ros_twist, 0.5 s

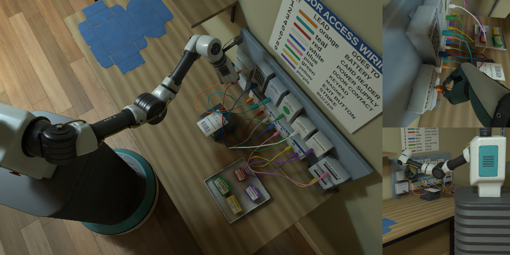R 550 -606 165, 55 -18 -82, -73 -58 -36, 0, tips 11 40 122, 16 60 127, 7 44 64, -10 42 56, -22 42 51. Base. Camera -108 -664 1216, 33 15 -93, 29 -95 -5

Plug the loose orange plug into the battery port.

twist: {linear: {x: 0.005, y: -0.002, z: 0.001}, angular: {x: 0.04, y: -0.01, z: -0.05}}
gripper: {position: 0.000}
thumb: {thumb_x: 0.000, thumb_y: 0.000, thumb_z: 0.000}
index: {index_x: 0.000, index_y: 0.000, index_z: 0.000}
middle: {middle_x: 0.000, middle_y: 0.000, middle_z: 0.000}
ring: {ring_x: 0.000, ring_y: 0.000, ring_z: 0.000}
little: {little_x: 0.000, little_y: 0.000, little_z: 0.000}
cmd_vel: {linear: {x: 0.000, y: 0.000}, angular: {z: 0.000}}
